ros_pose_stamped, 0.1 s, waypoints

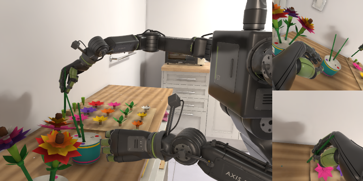R 651 -245 174, 22 27 -94, 79 -61 2, 0, tips 16 39 124, 24 54 125, 6 52 125, -10 41 60, -22 40 55. L 447 141 130, 30 -87 -40, -95 -25 -16, 11, tips 15 -34 124, 21 -60 125, 4 -60 125, -12 -60 122, -28 -62 109. Base. Camera 442 786 419, -7 -97 -23, -100 7 1
right_pose: {position: {x: 0.6507, y: -0.2454, z: 0.1739}, orientation: {x: -0.882, y: -0.436, z: -0.162, w: 0.071}}
right_gripper: {position: 0.0000}
right_thumb: {thumb_x: 0.0155, thumb_y: 0.0386, thumb_z: 0.1243}
right_index: {index_x: 0.0241, index_y: 0.0540, index_z: 0.1253}
right_middle: {middle_x: 0.0061, middle_y: 0.0515, middle_z: 0.1254}
right_ring: {ring_x: -0.0099, ring_y: 0.0410, ring_z: 0.0598}
right_little: {little_x: -0.0217, little_y: 0.0400, little_z: 0.0546}
left_pose: {position: {x: 0.4474, y: 0.1406, z: 0.1303}, orientation: {x: 0.634, y: -0.545, z: 0.473, w: 0.278}}
left_gripper: {position: 0.0111}
left_thumb: {thumb_x: 0.0147, thumb_y: -0.0336, thumb_z: 0.1243}
left_index: {index_x: 0.0210, index_y: -0.0595, index_z: 0.1254}
left_middle: {middle_x: 0.0041, middle_y: -0.0598, middle_z: 0.1249}
left_ring: {ring_x: -0.0125, ring_y: -0.0601, ring_z: 0.1218}
left_little: {little_x: -0.0278, little_y: -0.0621, little_z: 0.1093}
base: {forward: 0.0000, left: 0.0000, turn_left: 0.000}

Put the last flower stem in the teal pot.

right_pose: {position: {x: 0.6169, y: -0.2021, z: 0.1839}, orientation: {x: -0.883, y: -0.435, z: -0.162, w: 0.074}}
right_gripper: {position: 0.0007}
right_thumb: {thumb_x: 0.0161, thumb_y: 0.0438, thumb_z: 0.1230}
right_index: {index_x: 0.0236, index_y: 0.0516, index_z: 0.1249}
right_middle: {middle_x: 0.0064, middle_y: 0.0487, middle_z: 0.1244}
right_ring: {ring_x: -0.0099, ring_y: 0.0421, ring_z: 0.0588}
right_little: {little_x: -0.0211, little_y: 0.0405, little_z: 0.0541}
left_pose: {position: {x: 0.4479, y: 0.1408, z: 0.1301}, orientation: {x: 0.634, y: -0.545, z: 0.473, w: 0.278}}
left_gripper: {position: 0.0109}
left_thumb: {thumb_x: 0.0147, thumb_y: -0.0337, thumb_z: 0.1243}
left_index: {index_x: 0.0210, index_y: -0.0585, index_z: 0.1249}
left_middle: {middle_x: 0.0041, middle_y: -0.0599, middle_z: 0.1249}
base: {forward: 0.0001, left: 0.0004, turn_left: 0.001}
